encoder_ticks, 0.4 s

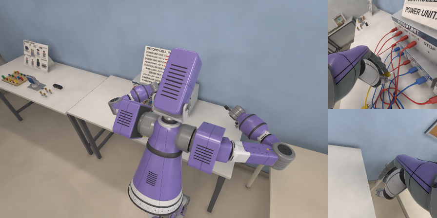R joints 82 71 -68 127 41 -88 94, 467 -307 192, 7 6 -100, 78 -62 2, 25, tips 15 27 124, 24 67 125, 7 66 125, -10 41 66. L joints 64 55 -48 98 29 -109 117, 494 410 125, 11 2 -99, 0 -100 -2, 7, tips 15 -36 124, 24 -57 125, 6 -57 125, -10 -43 56. Torso joints 468. Base. Camera -445 -245 1113, 64 34 -69, 44 -90 -3
2983,2859,1277,3489,2515,1051,3120,25,15,27,124,24,67,125,7,66,125,-10,41,66,2781,2673,1504,3168,2375,813,3382,7,15,-36,124,24,-57,125,6,-57,125,-10,-43,56,468,0,0,2048

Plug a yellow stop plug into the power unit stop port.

2983,2859,1277,3489,2515,1051,3119,26,15,26,124,24,66,125,7,66,125,-10,41,66,2787,2670,1505,3164,2375,809,3377,0,18,-56,117,22,-47,122,6,-48,121,-10,-43,56,468,0,0,2048
